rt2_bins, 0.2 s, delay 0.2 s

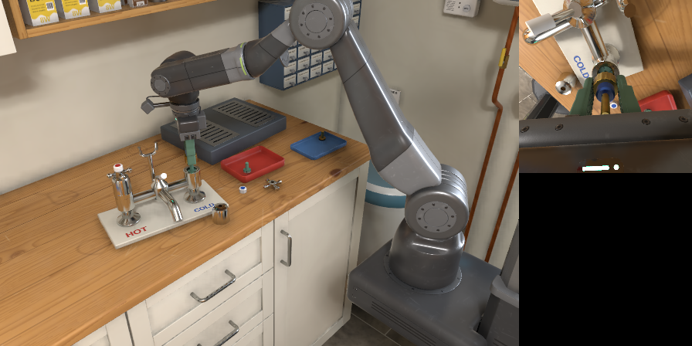R 605 221 138, 0 0 -100, 88 -47 0, 29. Camera -264 785 708, 63 -58 -52, -68 -73 -2

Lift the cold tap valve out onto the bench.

0 122 122 129 128 128 100 211
